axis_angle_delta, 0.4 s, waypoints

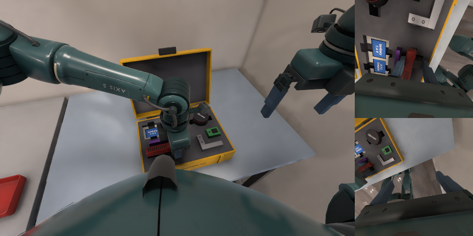R 301 -269 273, 0 -1 -100, 0 -100 1, 110. L 332 -19 90, 0 0 -100, -98 -19 0, 43. Base. Head -5 50. Camera 106 -6 505, 63 -5 -77, -8 -100 0

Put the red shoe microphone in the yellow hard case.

right position: 0.1 0.1 0.0; rotation: 1.00 0.00 -0.05 0.4
left position: 0.0 0.0 -0.9; rotation: -0.65 -0.12 -0.75 0.3; gripper: 3.2
base: 0.0 0.0 0.0
head: 0.4 0.2
